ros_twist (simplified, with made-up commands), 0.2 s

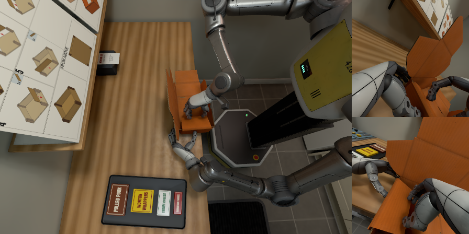R 518 37 78, -11 24 -96, 99 -8 -13, 44, tips 14 22 134, 25 83 135, 6 80 135, -11 81 131. L 581 109 66, -29 -91 -31, -96 26 12, 80, tips 11 -3 134, 24 -99 136, 7 -99 135, -12 -100 131. Base. Camera 654 307 814, -4 -34 -94, -100 5 3

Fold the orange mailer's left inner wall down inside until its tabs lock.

right_twist: {linear: {x: -0.010, y: 0.000, z: 0.054}, angular: {x: -0.26, y: -0.04, z: 0.09}}
right_gripper: {position: 0.051}
right_thumb: {thumb_x: -0.002, thumb_y: -0.011, thumb_z: 0.000}
right_index: {index_x: 0.000, index_y: 0.007, index_z: 0.000}
right_middle: {middle_x: 0.000, middle_y: 0.006, middle_z: 0.000}
right_ring: {ring_x: 0.000, ring_y: 0.011, ring_z: 0.001}
left_twist: {linear: {x: 0.000, y: 0.000, z: 0.000}, angular: {x: 0.03, y: 0.00, z: -0.01}}
left_gripper: {position: 0.081}
left_thumb: {thumb_x: 0.000, thumb_y: 0.000, thumb_z: 0.000}
left_index: {index_x: 0.000, index_y: 0.000, index_z: 0.000}
left_middle: {middle_x: 0.000, middle_y: 0.000, middle_z: 0.000}
left_ring: {ring_x: 0.000, ring_y: 0.000, ring_z: 0.000}
cmd_vel: {linear: {x: 0.000, y: 0.000}, angular: {z: 0.00}}
